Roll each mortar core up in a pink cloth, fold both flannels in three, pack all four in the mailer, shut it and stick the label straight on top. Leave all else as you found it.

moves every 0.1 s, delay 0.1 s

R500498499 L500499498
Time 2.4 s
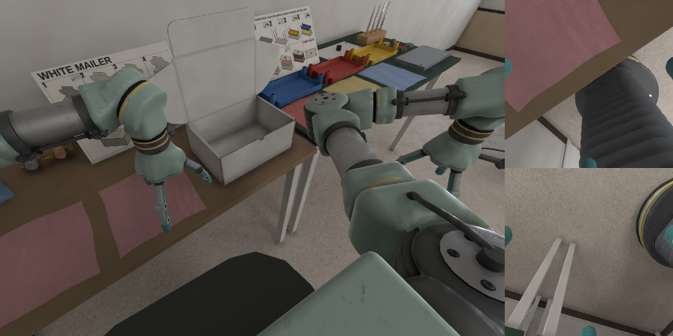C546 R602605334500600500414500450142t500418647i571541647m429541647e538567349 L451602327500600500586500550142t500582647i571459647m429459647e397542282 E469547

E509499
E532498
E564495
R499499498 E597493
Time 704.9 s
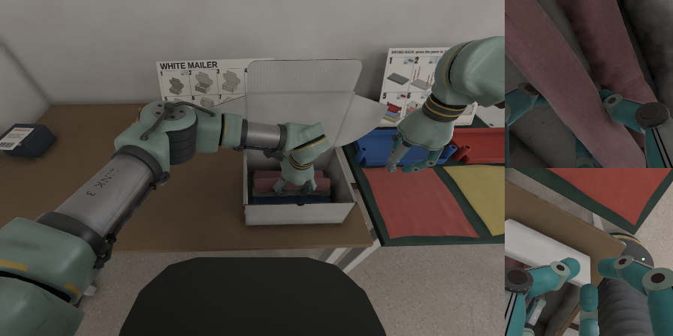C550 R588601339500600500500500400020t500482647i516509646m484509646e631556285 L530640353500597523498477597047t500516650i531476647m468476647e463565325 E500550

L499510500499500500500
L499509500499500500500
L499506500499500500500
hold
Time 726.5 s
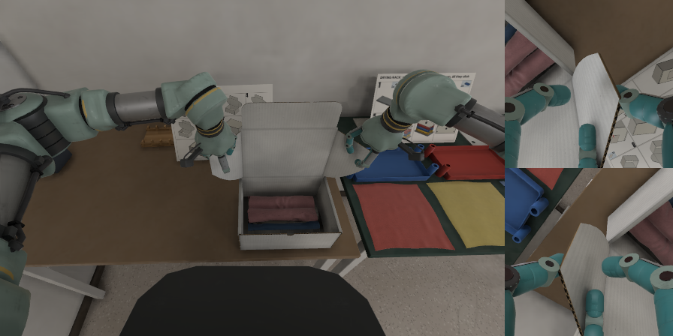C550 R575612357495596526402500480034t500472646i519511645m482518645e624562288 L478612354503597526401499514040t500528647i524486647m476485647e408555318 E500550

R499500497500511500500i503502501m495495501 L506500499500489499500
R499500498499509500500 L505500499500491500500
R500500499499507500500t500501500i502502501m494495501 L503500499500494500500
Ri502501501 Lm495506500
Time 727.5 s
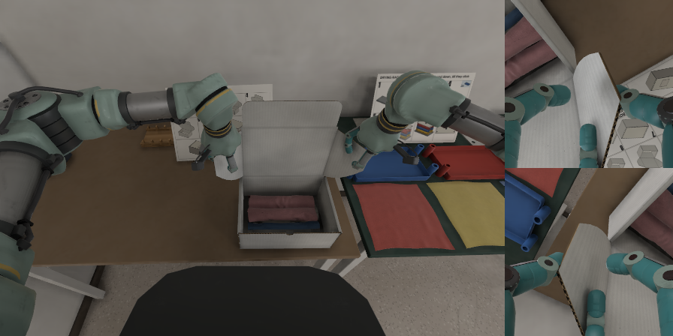C550 R574611356499596527400501492039t500471647i523513646m482519645e623561289 L480612354500597526400499502040t500528647i524486647m475485647e412555320 E500550

R501500505 L499500506 B494500500
R501500508 L499500508 B491500500
R501500511t500503499i498498499m496493500 L499500511 B489500500
R502500513t500505499i495497498m499492499 L499500513t500496499m496507500 B487500500
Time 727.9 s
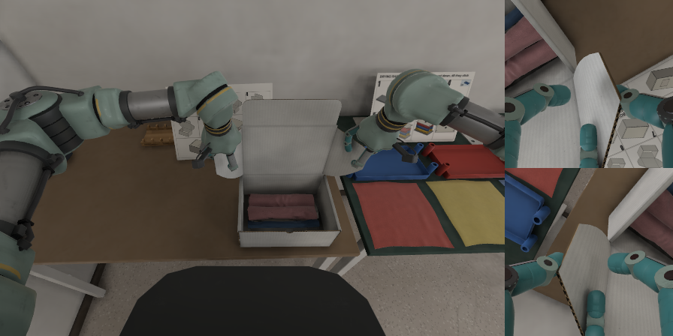C550 R575613359498596527400500492040t500471646i524514646m482519645e624563292 L481613356500597526400500501040t500528647i524486647m475486647e414556321 E500550

R502500516i494497498m500492499 L499500515t500496498 B486500500
R502500517t500505499i496498499 L499500516 B486500500
R502500517t500504499i499499500m498492500 L499500517 B486500500
R501500516t500503499i501501501m496493501 L499500517 B486500500
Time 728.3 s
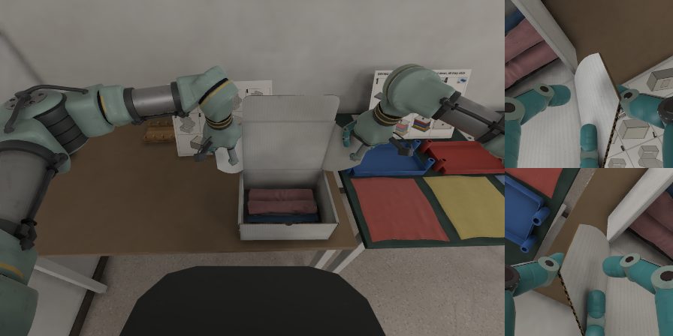C550 R573613363498596526400500492035t500472647i519511645m483519644e619563293 L480613360500597526400500501040t500528646i524486647m475486647e414556319 E500550

R501500515t500502499i503502501 L499500515 B487500500
R501500513t500501499i503502501m495494501 L498500513t500496499 B489500500
R502500510t500501500m495494501 L498500510 B492500500
R502500507t500501500i502501501m494494501 L498500507m497506500 B495500500
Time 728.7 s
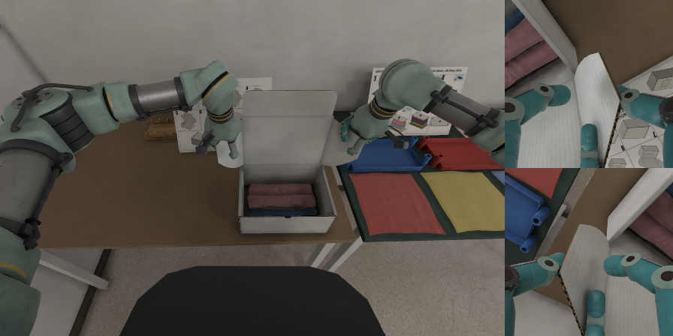C550 R576614371498596526400500492037t500471646i521512646m482519645e619565299 L482614368500597526400500501040t500528646i524486647m475486647e418558323 E500550

Ri501500500m495494501 L499500504
R501500502i501500500 L499500502
hold
Rm494494501
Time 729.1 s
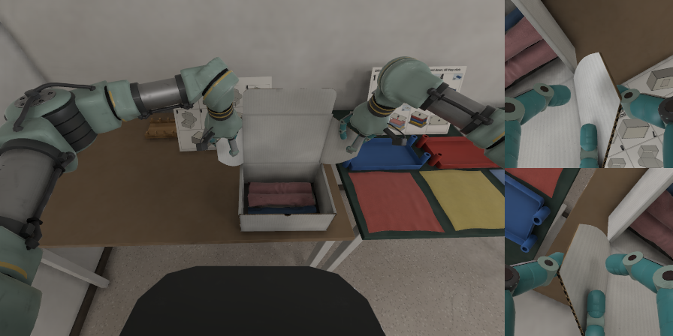C551 R575616372498596526400500491038t500471647i523513646m482519645e617567299 L482616369500597526400500501040t500528646i524486647m475486647e419559321 E500550

hold
Rm494495501
hold
Lm497506500
Lt500495500
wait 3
R498498498498501500500 L500498499499499500500
R497497498497503500500 L500498499497499500500t500496498
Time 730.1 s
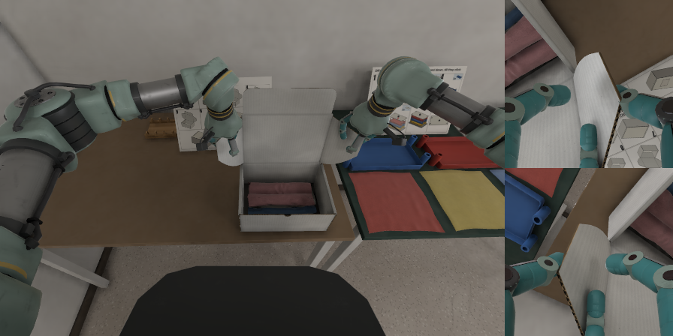C551 R575616372498596526400501492039t500471647i523513646m482519645e617566299 L482616368500597526400500501040t500528647i524486647m475486647e419559321 E500550

R495497497494505500500 L500497498495497500500
R493496495493507499500 L500496497493496500500m498506500
R492496494493508499500 L501496496493495500500
R491497493495509499500 L501496496494495500500
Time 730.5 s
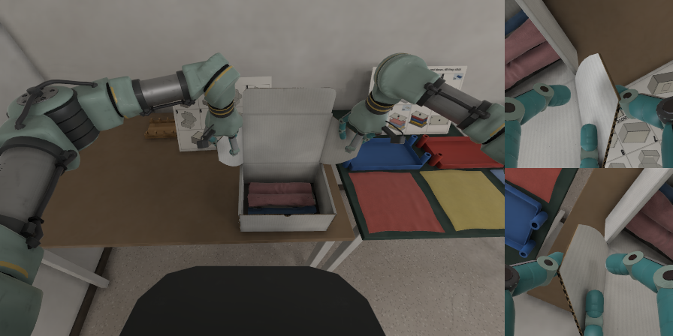C551 R574615370499598521400500495039t500470647i523513646m481518646e615565301 L482616368499598521400499499040t500528647i524486647m475486647e420558321 E500550

R491498492498510499500 L502497495495494500500
R490498491501510499500i501501500 L503498495496493500500m499506499
R490498491503510499500t500501499 L504499494497493500500t500496498m499506499
R490498491505509499500 L504499494498493500500
